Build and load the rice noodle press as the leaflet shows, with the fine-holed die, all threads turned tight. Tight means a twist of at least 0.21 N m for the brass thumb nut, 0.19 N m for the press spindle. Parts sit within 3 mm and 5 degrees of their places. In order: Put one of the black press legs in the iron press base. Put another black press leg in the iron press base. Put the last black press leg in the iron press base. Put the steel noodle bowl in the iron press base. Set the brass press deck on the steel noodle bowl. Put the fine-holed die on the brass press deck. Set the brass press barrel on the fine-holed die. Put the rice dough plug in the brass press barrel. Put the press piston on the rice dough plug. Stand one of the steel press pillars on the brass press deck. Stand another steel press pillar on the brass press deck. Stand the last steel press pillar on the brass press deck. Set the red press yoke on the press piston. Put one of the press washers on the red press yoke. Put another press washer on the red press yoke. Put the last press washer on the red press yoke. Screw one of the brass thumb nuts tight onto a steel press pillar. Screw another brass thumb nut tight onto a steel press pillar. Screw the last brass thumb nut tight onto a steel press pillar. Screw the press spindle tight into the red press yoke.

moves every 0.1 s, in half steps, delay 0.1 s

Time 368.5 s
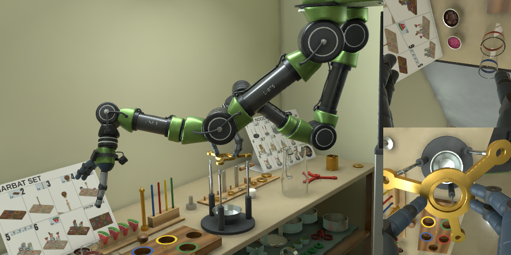C511 R525615690500600500590500456057t500464645i512539647m488538647e614603694 L414618608452587508550535421126t500575645i512426647m488426647e518572608

hold
hold
hold
hold
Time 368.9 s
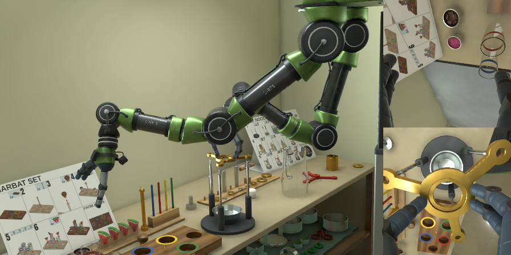C511 R525616689500600500590500456057t500464645i512539647m488538647e615603694 L414618608452587508550535421126t500575645i512426647m488426647e518572608

R502498502
R500502502500502498500
R500506500
R500508500502502498500
R500510500
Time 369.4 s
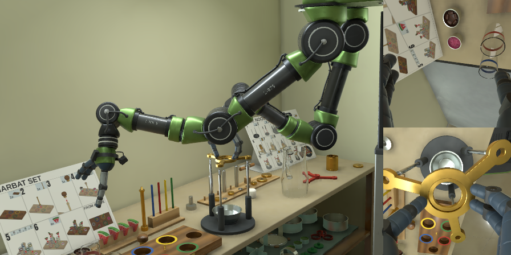C511 R524617689501600500589499455057t500464645i512539647m488538647e614603694 L414618608452587508550535421126t500575645i512426647m488426647e518572608

R502510500
R502510500
R504510501
R504510501
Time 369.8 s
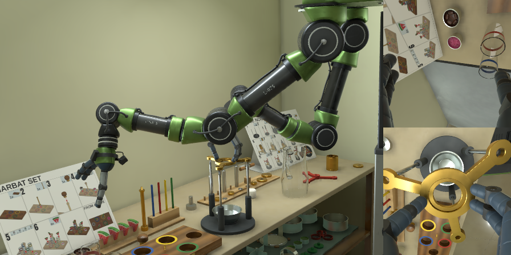C511 R524619689501600501589499455057t500464645i512539647m488538647e615603694 L414618608452587508550535421126t500575645i512426647m488426647e518572608

R504510501
R502508500
R502504500
hold
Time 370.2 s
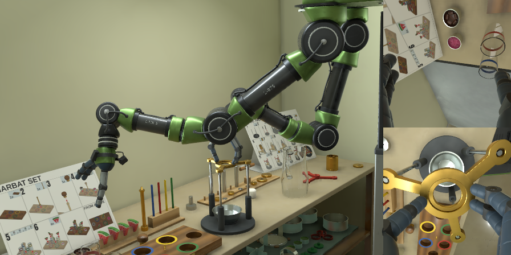C511 R524621689501600501589499455057t500464645i512539647m488538647e616604694 L414618608452587508550535421126t500575645i512426647m488426647e518572608

hold
R504496501
hold
R504498501
R504510501
R504526501
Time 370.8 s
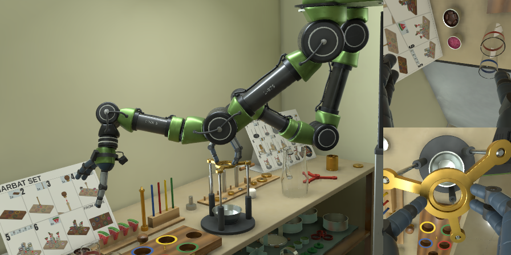C511 R524622689501600501589499455057t500464645i512539647m488538647e616604694 L414618608452587508550535421126t500575645i512426647m488426647e518572608

R502546500
R502560500
R502568500
R504572501
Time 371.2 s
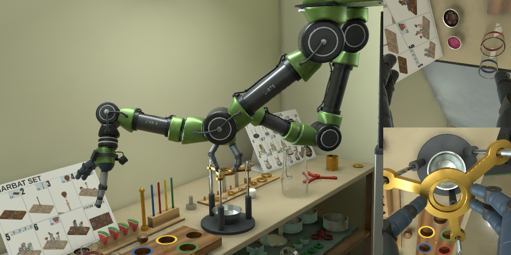C511 R524630689501600501589499455057t500464645i512539647m488538647e619604695 L414618608452587508550535421126t500575645i512426647m488426647e518572608

R504574501
R504574501
R504572501
R504568501
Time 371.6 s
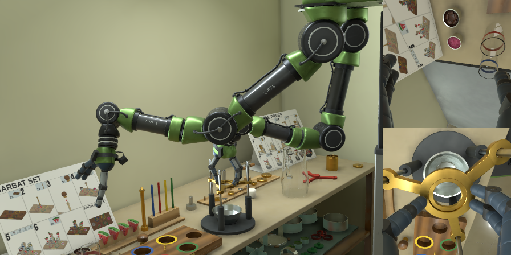C511 R524642689501600501589499455057t500464645i512539647m488538647e622605695 L414618608452587508550535421126t500575645i512426647m488426647e518572608

R504556499
R502542500
R502530500
R502520502
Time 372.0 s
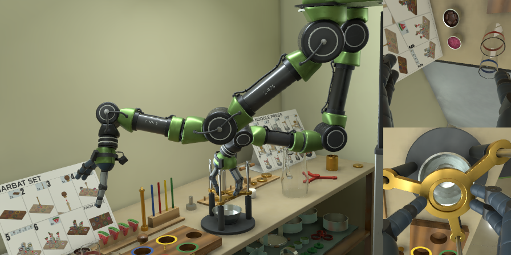C511 R524652689501600501589499455057t500464645i512539647m488538647e624605696 L414618608452587508550535421126t500575645i512426647m488426647e518572608

R504510501
hold
hold
R502502502500500500500
Rt500520495i500482497m500484497
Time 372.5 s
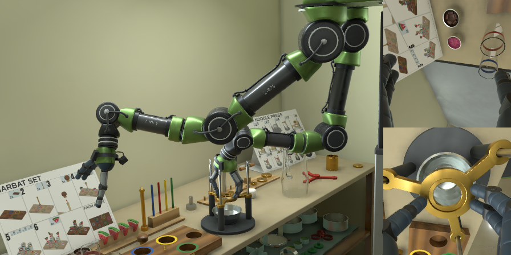C511 R524654689501600501589499455057t500464645i512539647m488538647e624605696 L414618608452587508550535421126t500575645i512426647m488426647e518572608

Rt500505499i500494499m500495499
Rt500494501i500503500m500503500
Rt500492501i500504500m500505500
Rt500490501m500506500
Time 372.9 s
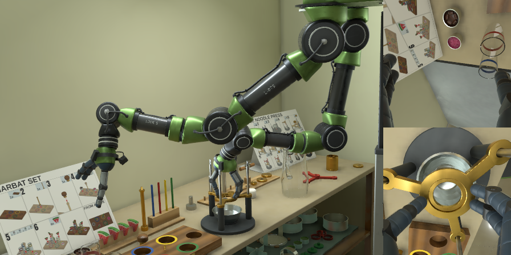C511 R524654689501600500589499455058t500464645i512539647m488538646e624605696 L414617608452587508550535421126t500575645i512426647m488426647e518572608

Rt500492500i500504499m500505500
Rt500495500i500502500m500504500
R504498499t500500499i500501500m500501500
R504486499t500502500m500499500
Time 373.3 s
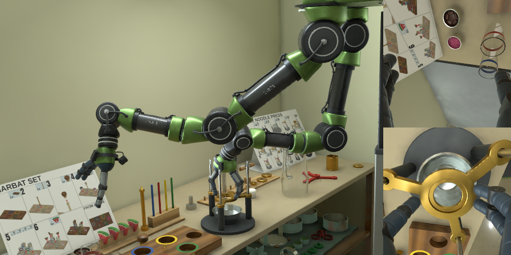C511 R524655689501600501589499455073t500454646i512543646m488544647e624605696 L414618608452587508550535421126t500575645i512426647m488426647e518572608

R504474499i500499500
R502464502t500502500
R502464502t500501500m500499500
R502474502
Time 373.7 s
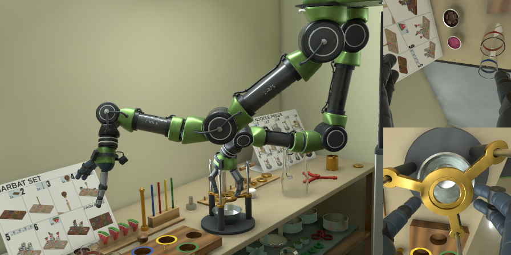C511 R524652689501600501589499455071t500456645i512543647m488543647e624605696 L414617608452587508550535421126t500575645i512426647m488426647e518572608

hold
hold
hold
hold
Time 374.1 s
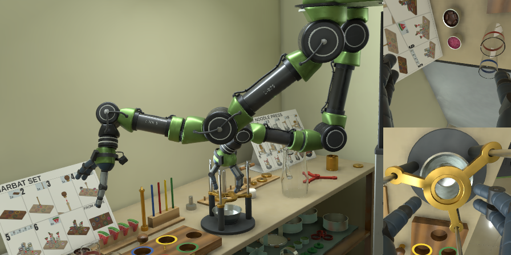C511 R524649689501600501589499455070t500456645i512543647m488543647e624605696 L414618608452587508550535421126t500575645i512426647m488426647e518572608

R496484499496502502500t500509500i500492500m500492500
R485468496493504505500t500512500i500488500m500488500
R467446494485510510500t500512500i500488500m500488500
R451426496477516513500t500503500i500497500m500497500
R431406509470526518500t500513497i500490498m500490498
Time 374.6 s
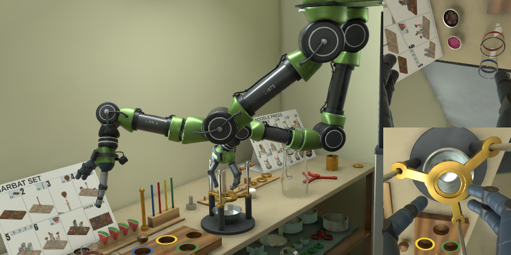C511 R522645689499600497588500453050t500466645i512533647m488533647e622605695 L414617608452587508550535421126t500575645i512426647m488426647e518572608

R415390527464534521500t500503500i500497500m500497500
R406388556464542521500t500513497i500490498m500490498
R406394585464548519500t500496501i500501501m500501501
R414410614470554516500t500496501
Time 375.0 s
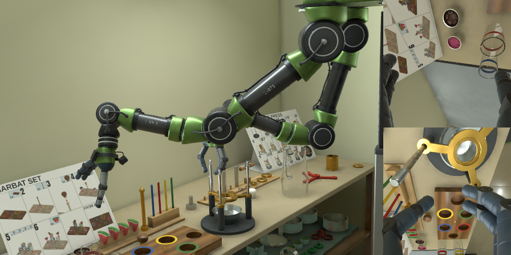C511 R508629691487597480579499439036t500474644i512527646m488527646e612602697 L414618608452587508550535421126t500575645i512426647m488426647e518572608

R424426635473556513500
R441444653479558509500
R457462665483558506500
R476476672486558504500
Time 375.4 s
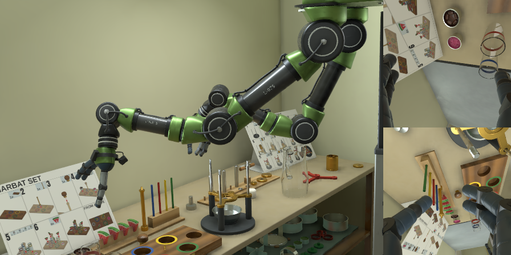C511 R494616711472592471557492418041t500471645i512528647m488528647e599598703 L414618608452587508550535421126t500575645i512426647m488426647e518572608

R490488675490556501500
R504500675492554499500
R516510673494552497500
R530518672495552495500
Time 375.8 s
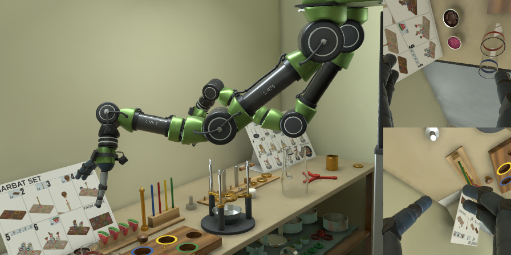C511 R491613739462589475529486405041t500471645i512528647m488528647e594593713 L414618608452587508550535421126t500575645i512426647m488426647e518572608

R544522670497550492500
R557530664499548490500
R567534661499546490500
R578540653498546488500
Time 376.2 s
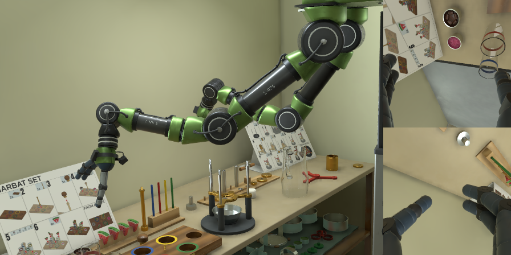C511 R496617767460590484501482402041t500471645i512528647m488528647e593590722 L414618608452587508550535421126t500575645i512426647m488426647e518572608

R587544646500546488500
R596548637500544486500
R605552630502542484500
R614554622500540484500
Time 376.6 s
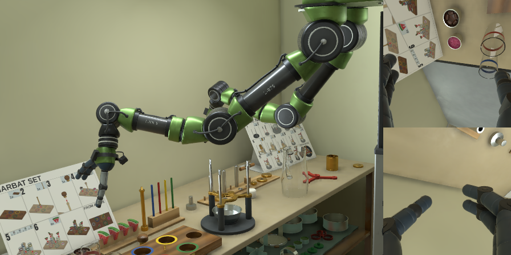C511 R509624792463593493475482405041t500471645i512529647m488528647e595589731 L414617608452587508550535421126t500575645i512426647m488426647e518572608

R621556614500538482500
R628560603500536482500
R635562594499536480500
R639566581499534480500
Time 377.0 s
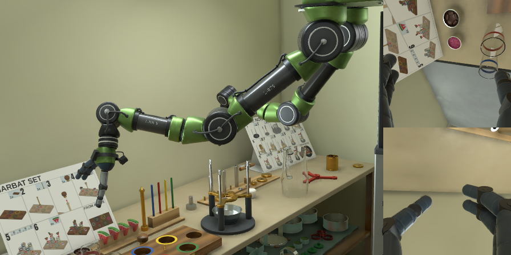C511 R528633811471596499453485413041t500471645i512529647m488528647e599588737 L414617608452587508550535421126t500575645i512426647m488426647e518572608

R644568572499532478500
R649570560499530476500
R651574547497528476500
R649578531495524476500
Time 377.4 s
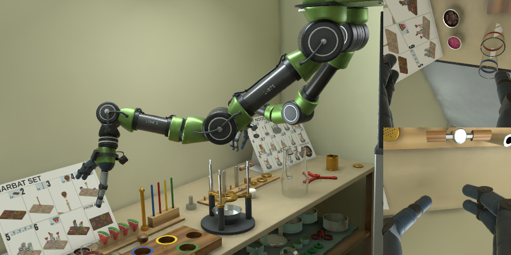C511 R551645824483598503436491423041t500471645i512529647m488528647e605588742 L414617608452587508550535421126t500575645i512426647m488426647e518572608

R641582518495520478500
R620582507495516480500
R595578500496512484500
R560566496
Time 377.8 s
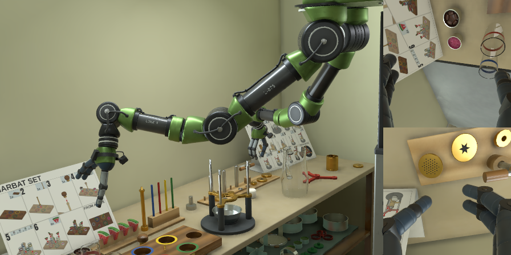C511 R575658829495600501426497432041t500471645i512529647m488528647e611590744 L414617609452587508550535421126t500575645i512426647m488426647e518572608

R531552494
R512530496
R504514498
hold
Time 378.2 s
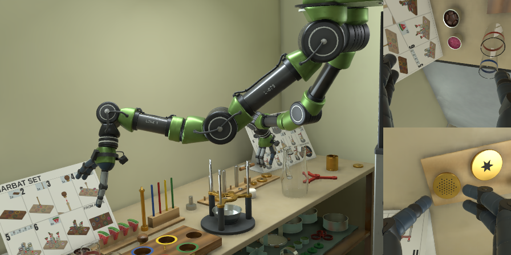C511 R582668828499600500424499434041t500471645i512529647m488528647e613590745 L414617609452587508550535421126t500575645i512426647m488426647e518572608

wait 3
R500498498
R499498496
R499496496
hold
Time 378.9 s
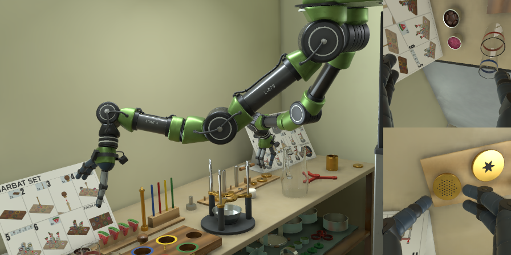C511 R582668828500600500424500434041t500471645i512529647m488528647e612590745 L414617609452587508550535421126t500575645i512426647m488426647e518572608

hold
hold
hold
R500514500500500498500
R498530502
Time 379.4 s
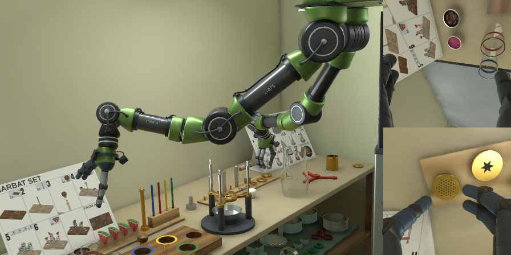C511 R582668828500600500424500434041t500471645i512529647m488528647e613590745 L414617609452587508550535421126t500575645i512426647m488426647e518572608

R498544502
R500546502
R502542500
R502532500
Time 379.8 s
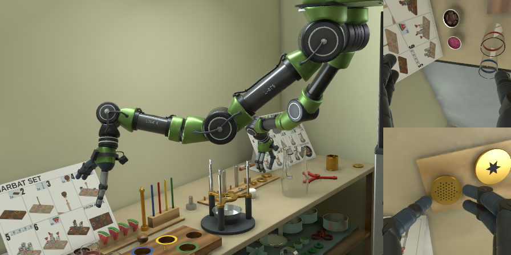C511 R582674829501600500424500434041t500471645i512529647m488528647e610587748 L414617609452587508550535421126t500575645i512426647m488426647e518572608

hold
R502508498
hold
hold
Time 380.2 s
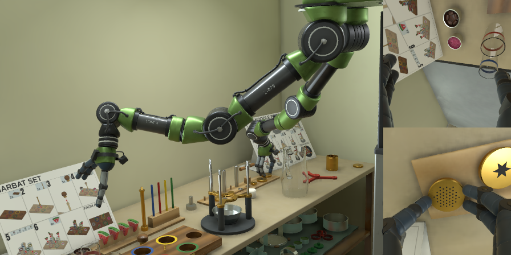C511 R582678829501600500424500435041t500471645i512529647m488528647e609584751 L414617609452587508550535421126t500575645i512426647m488426647e518572608

R502500498
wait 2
Ri500495500m500495500
Ri500499500
Rm500495500
Rt500506499i500496499m500497499
Ri500495499
Rt500507499
Ri500495499m500496499
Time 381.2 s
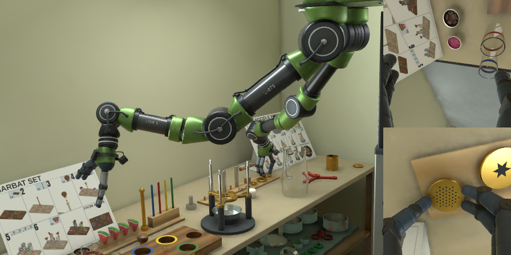C511 R582678829501600500424500434038t500471645i512527647m488526647e609584751 L414617608452587508550535421126t500575645i512426647m488426647e518572608

hold
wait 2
Rt500504499i500495499m500496499
R504500498
Rt500506499i500494499m500495499
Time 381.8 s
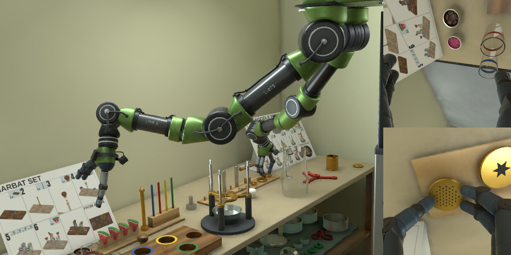C511 R582678829501600500424501434033t500475644i512525646m488524646e608584751 L414617608452587508550535421126t500575645i512426647m488426647e518572608

hold
Rt500507498i500492498m500493498
hold
Rt500509498i500491498m500492498
hold
Rt500511497i500490498m500491498
R501502496t500512496i500489497m500490497
hold
Rt500513496i500488497m500489497
Rt500514496i500487497m500488497
Rt500515495i500486496m500487496
R504500498
R504494498
R504484498500498500500
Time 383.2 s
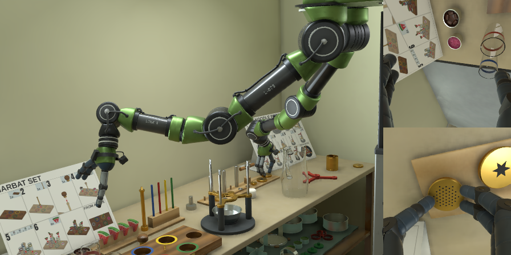C511 R582678829501600500424500434033t500475645i512525647m488524646e609584751 L414617608452587508550535421126t500575645i512426647m488426647e518572608

R502466498
R501444496500494500500
R499424490500490500500
R497408480500484500500
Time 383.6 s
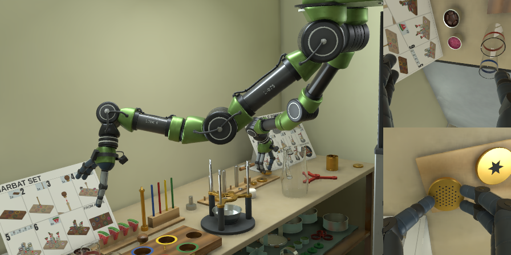C511 R582673829501600500426500433033t500475645i512525647m488524646e610587748 L414617609452587508550535421126t500575645i512426647m488426647e518572608

R490394467500476500500
R484386452500470500500
R473386429498462500500
R464388408498454500500
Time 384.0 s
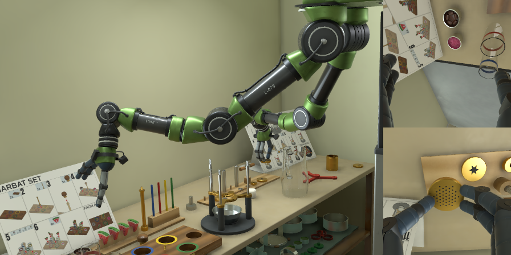C511 R580656824501600500435501424033t500475645i512525647m488524646e615594739 L414617609452587508550535421126t500575645i512426647m488426647e518572608

R457396385498446500500
R451404369500442500500
R445416356500440500500
R442426350498438500500
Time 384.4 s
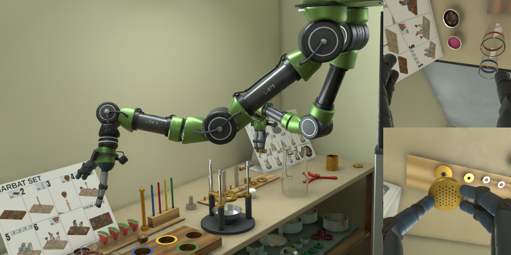C511 R572639805501600501460501408033t500475645i512525647m488524646e619600725 L414617608452587508550535421126t500575645i512426647m488426647e518572608

R440436346498438500500
R440444344498438500500
R438450343498438500500
R437456339498436500500
